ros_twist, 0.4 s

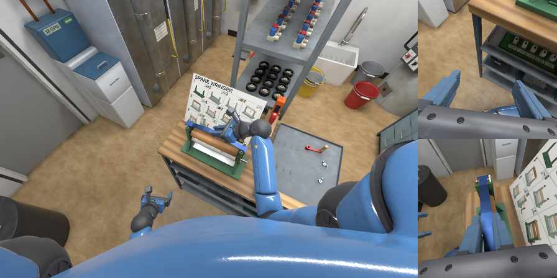R 507 -104 1105, 48 62 -62, 79 -61 0, 22. L 334 193 887, 66 -13 -74, -27 -96 -8, 94. Base. Camera 97 -11 1748, 50 -8 -86, -16 -99 0

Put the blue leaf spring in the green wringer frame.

right_twist: {linear: {x: 0.001, y: 0.000, z: -0.029}, angular: {x: 0.00, y: 0.00, z: 0.00}}
right_gripper: {position: 0.000}
left_twist: {linear: {x: 0.000, y: 0.000, z: 0.000}, angular: {x: 0.00, y: 0.00, z: 0.00}}
left_gripper: {position: 0.094}
cmd_vel: {linear: {x: 0.000, y: 0.000}, angular: {z: 0.000}}
